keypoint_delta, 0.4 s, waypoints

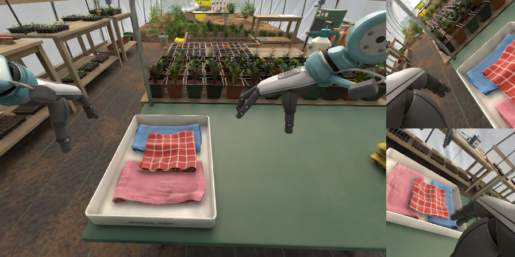R 172 245 321, -3 100 2, -87 -3 50, 96, tips 15 -12 123, 21 106 124, 4 107 126. L -259 245 291, 0 100 0, 0 0 -100, 96, tips 15 12 123, 21 -105 125, 4 -106 125. Base. Head 0 40. Camera 447, 0 64 77, 100 0 0

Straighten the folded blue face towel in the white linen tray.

done
